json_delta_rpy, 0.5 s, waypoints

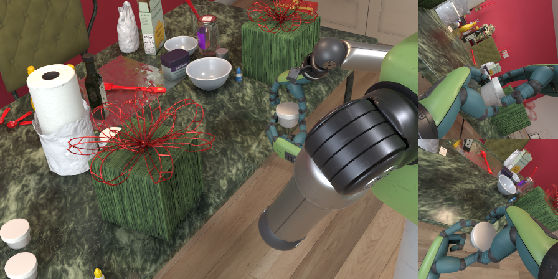R 563 -128 130, 0 2 -100, 100 8 0, 80, tips 15 -1 124, 24 94 125, 6 94 125, -10 40 66, -22 39 60. L 559 -125 96, 69 -68 26, -70 -71 0, 47, tips 15 -16 124, 24 -79 125, 6 -78 126, -10 -43 56, -22 -42 51. Camera -319 687 932, 68 -43 -60, -57 -82 -6

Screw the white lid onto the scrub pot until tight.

{"right": {"position": {"x": -0.5, "y": -0.3, "z": -0.7}, "rotation": {"roll": -1.2, "pitch": -0.7, "yaw": 52.0}, "thumb": {"thumb_x": 0.1, "thumb_y": 0.3, "thumb_z": 0.0}, "index": {"index_x": 0.0, "index_y": 0.2, "index_z": 0.0}, "middle": {"middle_x": -0.1, "middle_y": -0.3, "middle_z": -0.1}, "ring": {"ring_x": 0.0, "ring_y": 0.0, "ring_z": 0.1}, "little": {"little_x": 0.1, "little_y": 0.1, "little_z": 0.2}}, "left": {"position": {"x": 0.1, "y": 0.0, "z": 0.2}, "grip": 0.34, "thumb": {"thumb_x": 3.2, "thumb_y": -32.3, "thumb_z": -8.9}, "index": {"index_x": -1.5, "index_y": 17.8, "index_z": -3.0}, "middle": {"middle_x": -0.6, "middle_y": 17.9, "middle_z": -5.0}, "ring": {"ring_x": -0.1, "ring_y": -0.3, "ring_z": -0.1}, "little": {"little_x": 0.5, "little_y": 0.5, "little_z": 0.3}}}
